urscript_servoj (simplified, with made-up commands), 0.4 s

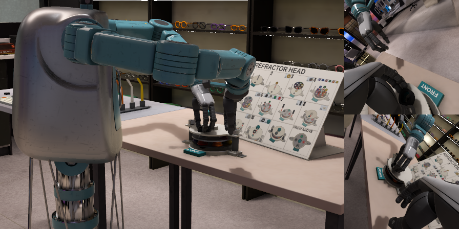R joints 88 53 -91 105 103 -52 -34, 458 -156 990, 0 0 -100, 20 98 0, 32, tips 15 23 125, 24 70 126, 6 70 125. L joints 95 39 -109 114 74 -36 11, 417 53 946, 0 0 -100, -34 94 0, 38, tips 14 -19 124, 24 -72 126, 6 -72 125. Torso joints 342. Base. Camera 113 -1591 1340, 12 97 -21, 99 -12 0
right: servoj([1.5416, 0.9186, -1.5861, 1.8261, 1.8060, -0.9111, -0.5904])
right: rq_move(170)
right: set_thumb([0.015, 0.023, 0.125])
right: set_index([0.024, 0.070, 0.126])
right: set_middle([0.006, 0.070, 0.125])
left: servoj([1.6560, 0.6739, -1.9002, 1.9931, 1.2925, -0.6298, 0.1979])
left: rq_move(154)
left: set_thumb([0.014, -0.019, 0.124])
left: set_index([0.024, -0.072, 0.126])
left: set_middle([0.006, -0.072, 0.125])
set_torso([0.342])
set_base([0.000, 0.000, 0.0000])

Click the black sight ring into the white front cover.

right: rq_move(169)
left: servoj([1.6605, 0.6767, -1.8985, 1.9961, 1.2987, -0.6323, 0.1952])
left: rq_move(136)
left: set_thumb([0.015, -0.017, 0.124])
left: set_index([0.024, -0.076, 0.126])
left: set_middle([0.006, -0.075, 0.125])
set_base([0.000, 0.000, -0.0003])
